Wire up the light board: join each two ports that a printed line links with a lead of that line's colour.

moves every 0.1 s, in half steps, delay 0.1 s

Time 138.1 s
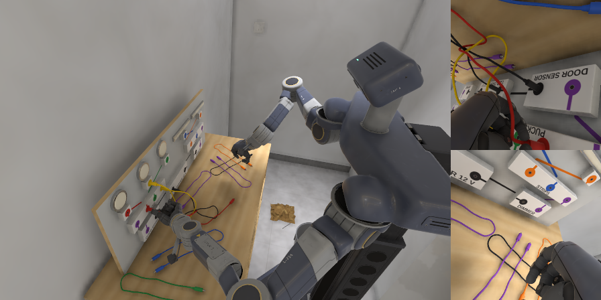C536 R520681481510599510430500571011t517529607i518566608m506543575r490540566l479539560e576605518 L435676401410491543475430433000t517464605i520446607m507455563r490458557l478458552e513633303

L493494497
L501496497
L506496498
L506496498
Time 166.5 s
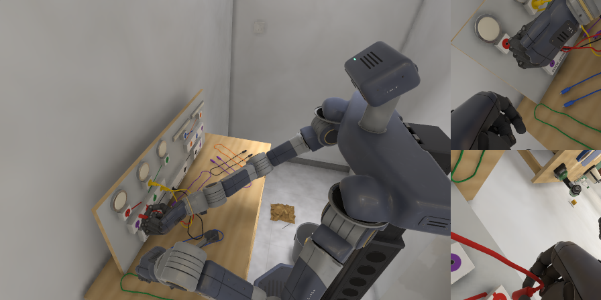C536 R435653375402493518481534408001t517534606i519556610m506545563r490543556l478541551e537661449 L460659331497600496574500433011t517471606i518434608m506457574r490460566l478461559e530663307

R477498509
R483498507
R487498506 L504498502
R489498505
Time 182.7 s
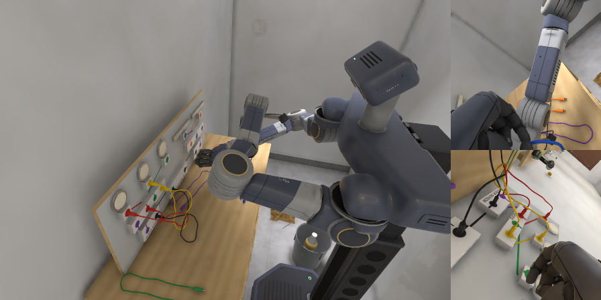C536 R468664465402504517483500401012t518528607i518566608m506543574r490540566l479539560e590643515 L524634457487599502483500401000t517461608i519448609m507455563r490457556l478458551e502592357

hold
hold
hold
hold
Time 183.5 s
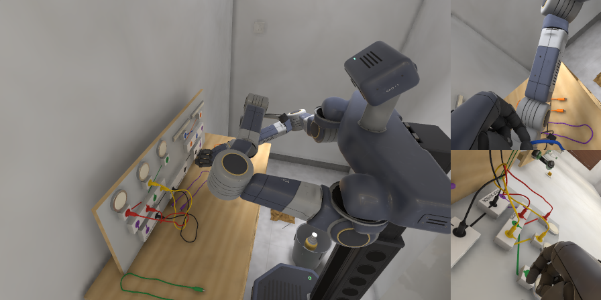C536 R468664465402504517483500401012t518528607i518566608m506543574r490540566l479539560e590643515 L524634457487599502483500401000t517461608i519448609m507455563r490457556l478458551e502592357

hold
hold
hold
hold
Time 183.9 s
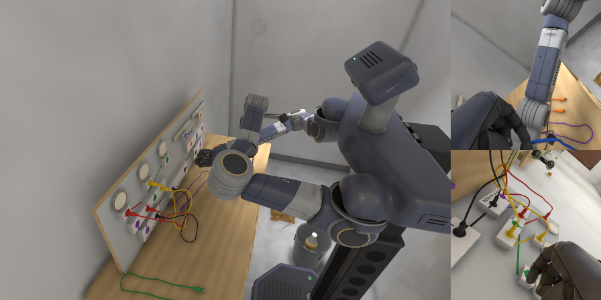C536 R468664465402504517483500401012t518528607i518566608m506543574r490540566l479539560e590643515 L524634457487599502483500401000t517461608i519448609m507455563r490457556l478458551e502592357

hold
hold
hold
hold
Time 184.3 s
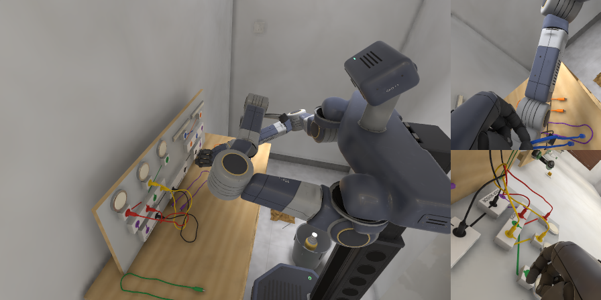C536 R468664465402504517483500401012t518528607i518566608m506543574r490540566l479539560e590643515 L524634457487599502483500401000t517461608i519448609m507455563r490457556l478458551e502592357

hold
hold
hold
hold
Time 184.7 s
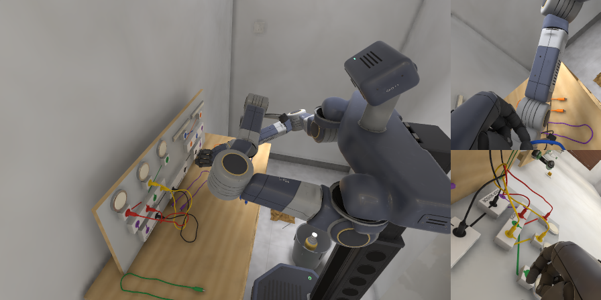C536 R468664465402504517483500401012t518528607i518566608m506543574r490540566l479539560e590643515 L524634457487599502483500401000t517461608i519448609m507455563r490457556l478458551e502592357

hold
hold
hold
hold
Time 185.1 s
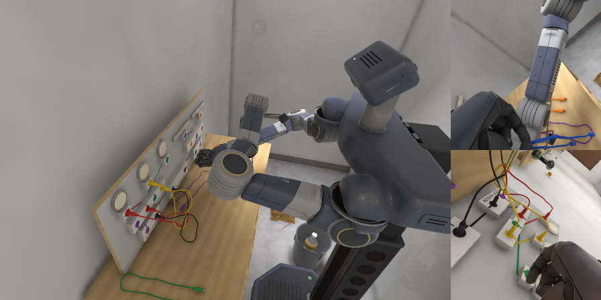C536 R468664465402504517483500401012t518528607i518566608m506543574r490540566l479539560e590643515 L524634457487599502483500401000t517461608i519448609m507455563r490457556l478458551e502592357

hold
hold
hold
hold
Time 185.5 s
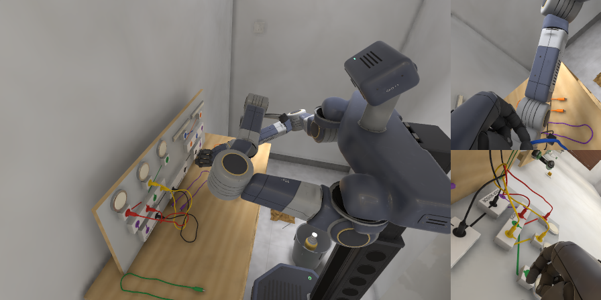C536 R468664465402504517483500401012t518528607i518566608m506543574r490540566l479539560e590643515 L524634457487599502483500401000t517461608i519448609m507455563r490457556l478458551e502592357

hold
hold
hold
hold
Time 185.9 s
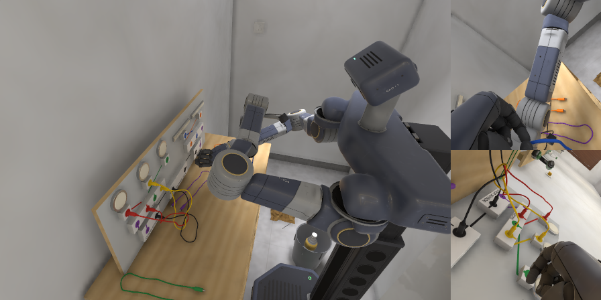C536 R468664465402504517483500401012t518528607i518566608m506543574r490540566l479539560e590643515 L524634457487599502483500401000t517461608i519448609m507455563r490457556l478458551e502592357

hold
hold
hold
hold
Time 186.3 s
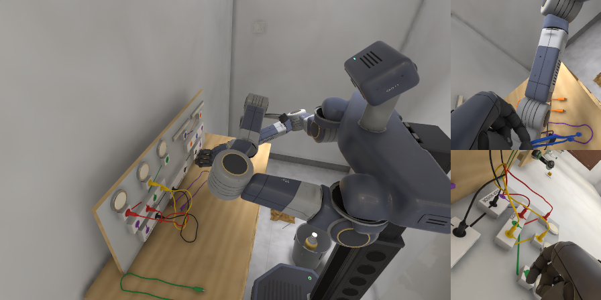C536 R468664465402504517483500401012t518528607i518566608m506543574r490540566l479539560e590643515 L524634457487599502483500401000t517461608i519448609m507455563r490457556l478458551e502592357

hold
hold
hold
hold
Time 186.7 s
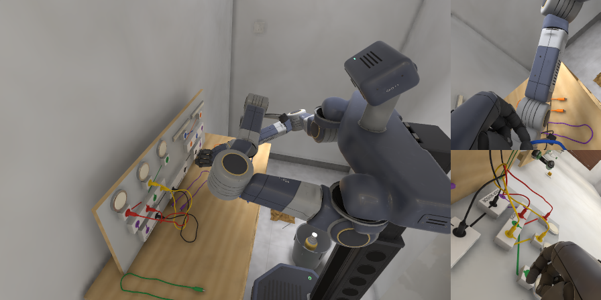C536 R468664465402504517483500401012t518528607i518566608m506543574r490540566l479539560e590643515 L524634457487599502483500401000t517461608i519448609m507455563r490457556l478458551e502592357

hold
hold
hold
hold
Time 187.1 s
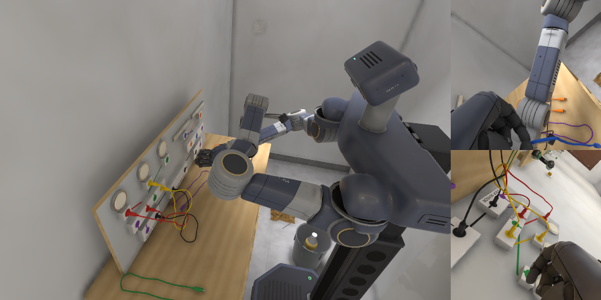C536 R468664465402504517483500401012t518528607i518566608m506543574r490540566l479539560e590643515 L524634457487599502483500401000t517461608i519448609m507455563r490457556l478458551e502592357

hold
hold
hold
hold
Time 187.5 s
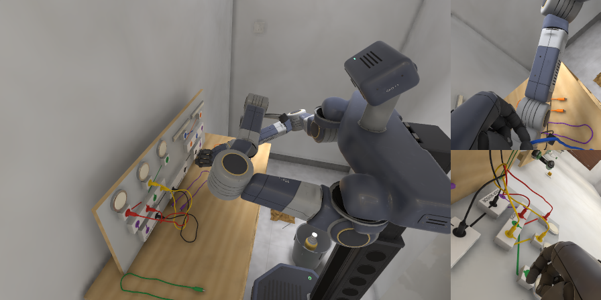C536 R468664465402504517483500401012t518528607i518566608m506543574r490540566l479539560e590643515 L524634457487599502483500401000t517461608i519448609m507455563r490457556l478458551e502592357

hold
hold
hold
L500506493
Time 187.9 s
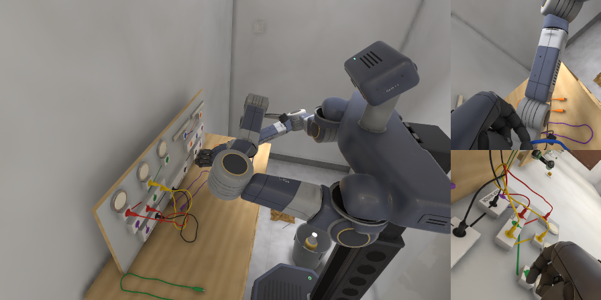C536 R468664465402504517483500401012t518528607i518566608m506543574r490540566l479539560e590643515 L524634457487599502483500401000t517461608i519448609m507455563r490457556l478458551e502592357

L498514490
L494528485
L491540480
L486552469e489526466
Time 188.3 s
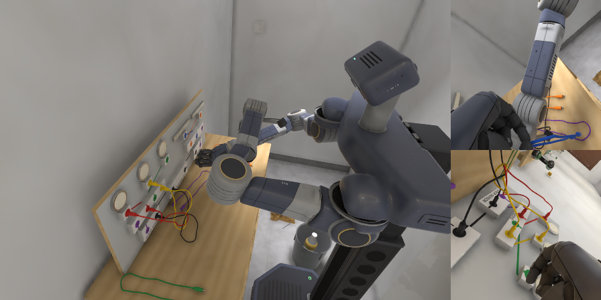C536 R468664465402504517483500401012t518528607i518566608m506543574r490540566l479539560e590643515 L523640455487599502483500401000t517461608i519448609m507455563r490457556l478458551e500596354

L483560458e489528456
L486560449e491528448
L486558441e492532440
L487556436e496530435
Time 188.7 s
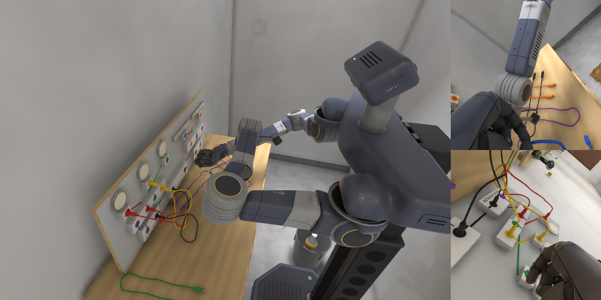C536 R468664464402504517483500401012t518528607i518566608m506543574r490540566l479539560e590643515 L519654445486599502483500401000t517461608i519448609m507455563r490457556l478458551e499602343

L489552432e500532430
L492552432e504530432
L493556434e508530434
L493558437e511532439
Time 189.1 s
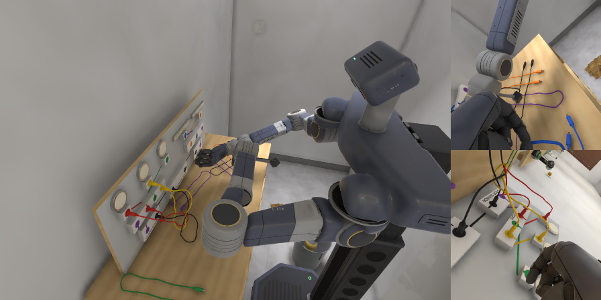C536 R468664464402504517483500401012t518528607i518566608m506543574r490540566l479539560e590643515 L517666430486599503483500401000t517461608i519448609m507455563r490457556l478458551e499608328

L494560439e514536439
L493564441e518536441
L494566443e520536445
L494566446e522534451
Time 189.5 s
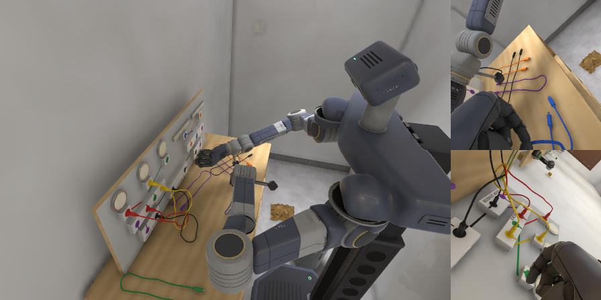C536 R468664464402504517483500401012t518528607i518566608m506543574r490540566l479539560e590644515 L515680418486599502483500401000t517461608i519448609m507455563r490457556l478458551e503616315

L496566445e525530451
L495568447e526532453
L495570450e526532457
L495572450e526530465
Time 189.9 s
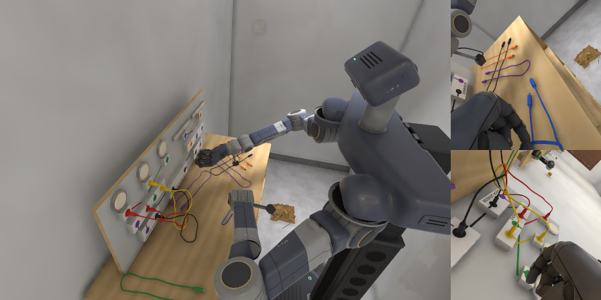C536 R468664464402504517483500401012t518528607i518566608m506543574r490540566l479539560e590643515 L514693408487599503483500402000t517461608i519448609m507455563r490457556l478458551e508621307

L496572452e526528467
L495570455e525528473
L495566457e521522478
L497556463e516516484
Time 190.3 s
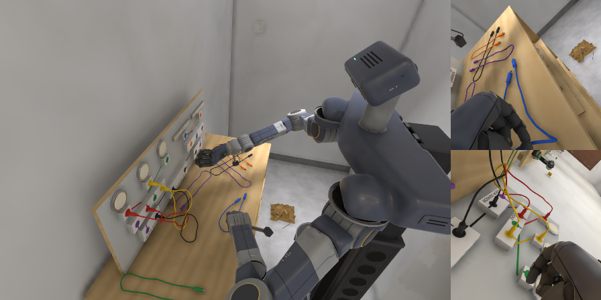C536 R468664464402504517483500401012t518528607i518566608m506543574r490540566l479539560e590643515 L512709398487599502483500402000t517461608i519448609m507455563r490457556l478458551e514628300

L498544470e511508488
R502498499 L500532478
L499520488
L501508494
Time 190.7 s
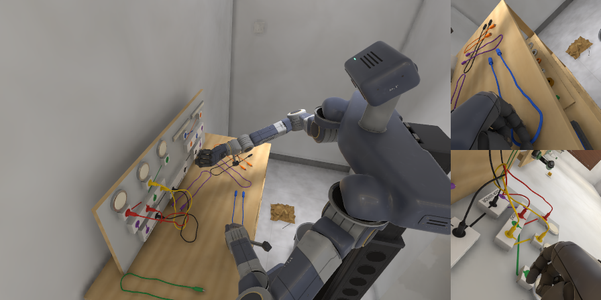C536 R467664464402504517483500401012t518528607i518566608m506543574r490540566l479539560e590643515 L511718392487599502483500401000t517461608i519448609m507455563r490457556l478458551e517631297

hold
hold
hold
Lt501491497i501508497m500500501l500501501
L502498499t500509511i498490512m500502503r500500503l501502503
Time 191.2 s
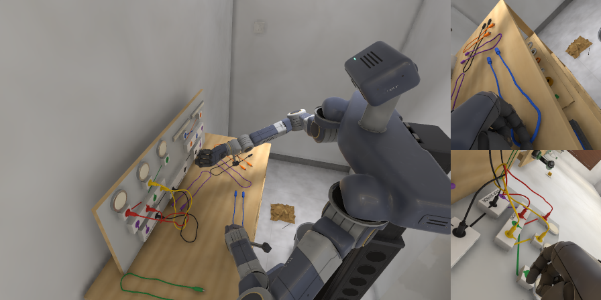C536 R467664464402504517483500401012t518528607i518566608m506543574r490540566l479539560e590643515 L511718392487599502483500401000t517461608i519448609m507455563r490457556l478458551e517631297

L501496502t500531516i495464517m500500506r500502505l501502506
L501500502t498539515i495456515m500501507r500503508l501502507
L501510502t496545508i497452508
L498520501t500544499i500450497m499500502r500501505
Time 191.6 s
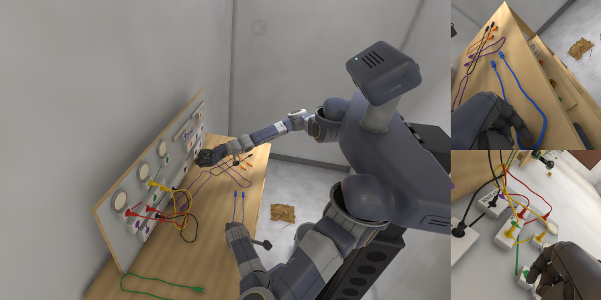C536 R468664464402504517483500401012t518528607i518566608m506543574r490540566l479539560e590643515 L512714393486599504483501401022t516480624i515430626m507457569r490459563l479461558e516629297

L497524502t500539494i502467493m499500504r500500502l500500501
L494520499500500500500t502534492i501497499
L502506506i500511503m500500503
L506498508t501488504i499518506
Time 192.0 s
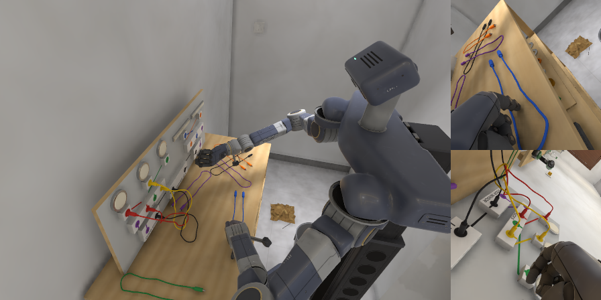C536 R467664465402504517483500401012t518528607i518566608m506543574r490540566l479539560e590644515 L512716395487599502483500402084t515521619i516389621m506457574r490460566l478461559e515631298

L506496508t500475507i500522506m500500497r500499498l501500498
L504494509t500467507i501526505r500500497
L503494508m500500497r500500497l501499497
L502492506t501485502m500500497r500500497
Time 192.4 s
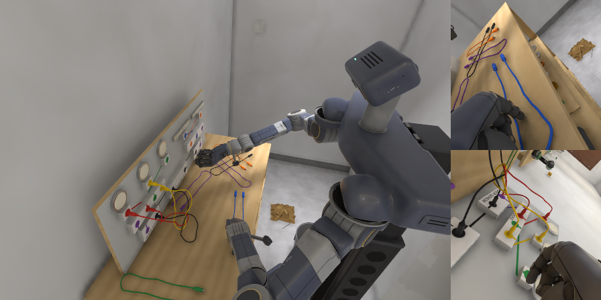C536 R468664464402504517483500401012t518528607i518566608m506543574r490540566l479539560e590643515 L512714397487599504483501401049t515497626i515410627m506457571r490460563l479461557e515632299

L502488503m500500497r500500497l501500498
L503480505t500497499m500500497r500500497l500500498
L502468503t499517497i499482497m500500505r500500502l500500502
L504456502r500500503l500500503
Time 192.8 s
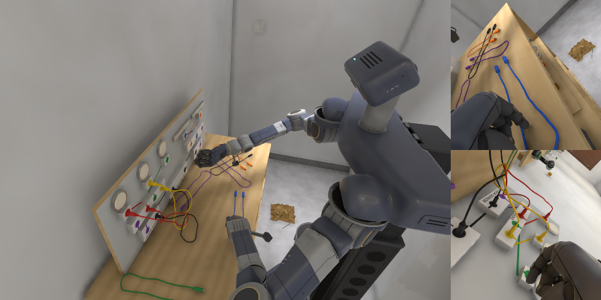C536 R467664464402504517483500401012t518528607i518566608m506543574r490540566l479539560e590643515 L513711398487599503483501402034t515487627i516419628m506457568r490460560l479460555e514630299

L503448501t500515498l500500502
L502444499r500500502l500500502
L502452499r500500502e494462499
L502464499r500500502e496470501
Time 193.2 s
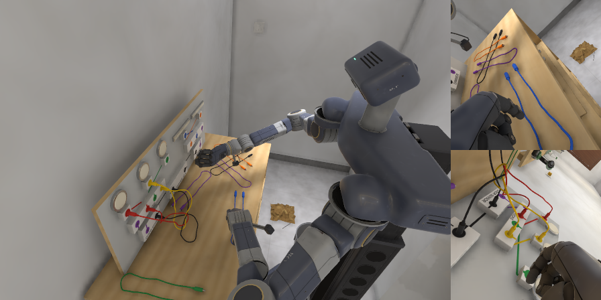C536 R467664464402504517483500401012t518528607i518566608m506543574r490540566l479539560e590643515 L513701398486599503483500401060t515504625i515402625m506457574r490460564l479460558e514625298

L503480501l500500501
Lr500500501l500501501
hold
hold
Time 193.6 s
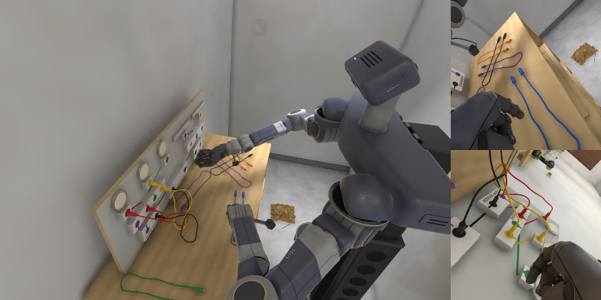C536 R467664464402504517483500401012t518528607i518566608m506543574r490540566l479539560e590643515 L513696398486599503483500402061t515505624i515402625m506457574r490460566l478461560e514621298

hold
hold
L501500502
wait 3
R506498491501498502500 L502492496500496500500t500492500i500509499
R513498481499496503500 L502484492500488500500t500489497i500513493
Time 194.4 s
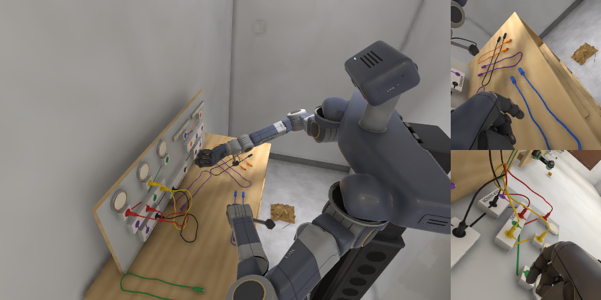C536 R467664464402504517483500401012t518528607i518566608m506543574r490540566l479539560e590643515 L513696399487599503483500401061t515505625i515402625m506457574r490460566l478461560e514621298

R522496468501496504500 L501474484500478500500t500489493i500513489
R531494454500494507500 L502462479500468500500t500490487i501512484
R540494438502490510500 L502450472498458501500t501490485i502510489
R547494424502486513500 L502440467498450501500t501488489i502510494
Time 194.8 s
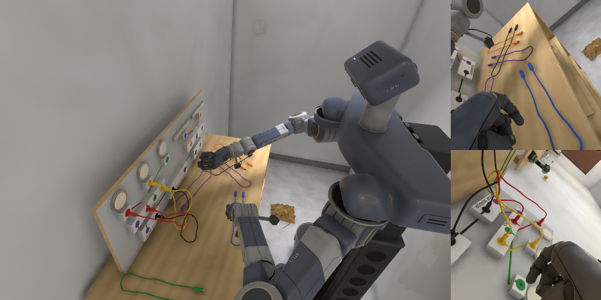C536 R473663456401500513487500401012t518528607i518566608m506543574r490540566l479539560e594649512 L513689395486599500502500400035t515489615i515421611m506457574r490460566l478461560e519621292

R551492416500484514500 L500436466501444502500t501487494i501509499
R554492413500484514500 L499434464501442502500i501505500
R553492415501484512500 L499432464500442500500t501492499i500505500e505488494
R550494421501486512500 L499432464499442498500t500503499i500502499e491472504
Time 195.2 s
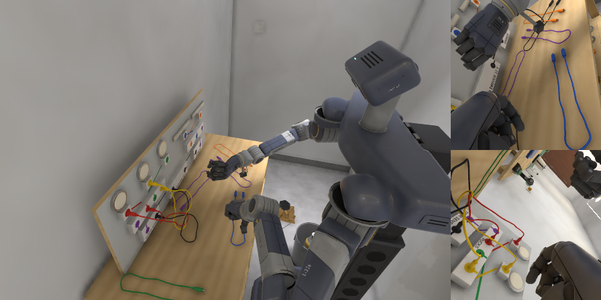C536 R484661437401489501499500400012t518528607i518566608m506543574r490540566l479539560e598657507 L512675387487599495543501410017t517476607i517431608m506457574r490460566l478461560e524621287

R542496434500488510500 L502434464499442498500t500501499i501505498m500500498r500500498l501499498
R532494448498490508500 L502434464500442500500t500499500i500502500m500500501r499500500l501500500
R522496465499494506500 L500432466498442501500t500497500m500500501r500500501
R516496477501496504500 L499434464497442499500t501496500r500500501l500500501e468438534
